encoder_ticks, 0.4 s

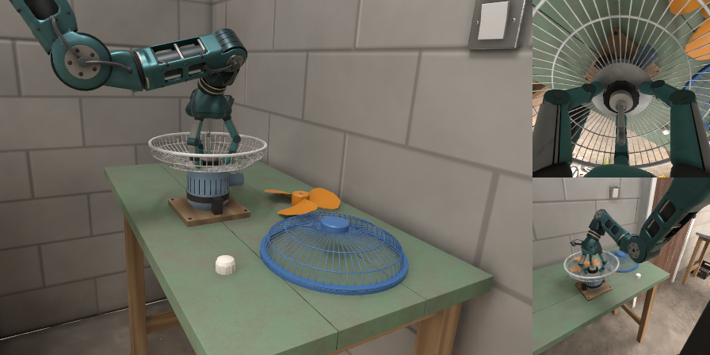R joints -25 23 82 41 -108 92, 428 235 128, 0 -1 -100, 57 -82 0, 63, tips 0 -40 153, 34 20 152, -35 20 153. Torso joints 812. Base. Camera 518 -630 336, 5 96 -28, 100 -4 5
1767,2312,2977,2519,819,3097,63,0,-40,153,34,20,152,-35,20,153,812,0,0,2048

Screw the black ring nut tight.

1767,2311,2978,2519,820,3098,52,0,-35,153,30,18,152,-30,17,153,812,0,0,2048
